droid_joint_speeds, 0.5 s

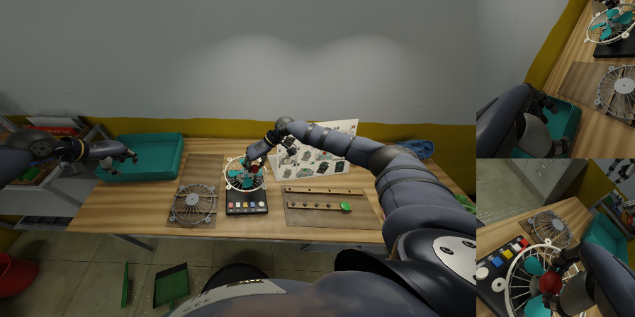R joints 61 46 -75 85 105 -64 -67, 514 -174 187, -1 1 -100, -7 100 1, 31, tips 15 23 124, 24 69 125, 6 69 125, -10 43 56, -22 42 51. L joints 70 71 -74 106 88 -52 -17, 531 298 305, 6 6 -100, -68 73 0, 26, tips 15 -19 124, 15 -76 125, 6 -44 74, -10 -40 66, -21 -39 60. Torso joints 846. Camera 125 -16 752, 62 -13 -77, -21 -98 0

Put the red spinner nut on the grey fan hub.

[-0.01, -0.26, 0.00, -0.31, -0.04, -0.02, -0.09, 0.84, 0.001, 0.001, 0.000, -0.001, -0.001, 0.000, -0.001, 0.000, 0.001, 0.000, 0.000, 0.000, 0.000, 0.000, 0.000, 0.00, 0.00, 0.00, 0.00, 0.00, 0.00, 0.00, 0.73, 0.000, 0.000, 0.000, 0.000, 0.000, 0.000, 0.000, 0.000, 0.000, 0.000, 0.000, 0.000, 0.000, 0.000, 0.000, 0.000]
